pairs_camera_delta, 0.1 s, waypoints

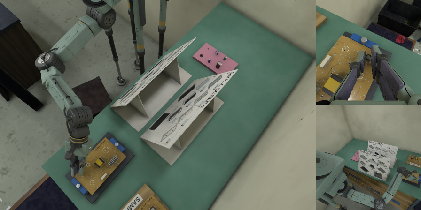R -319 263 799, -17 90 39, -98 -21 5, 12. Base. Camera 925, 3 -39 -92

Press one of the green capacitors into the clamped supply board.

position x=+0 y=+8 z=+15 rotation rx=+0.4 ry=+0.3 rz=+0.5 grip=-11 | base forward=+0 left=+0 turn_left=+0.0
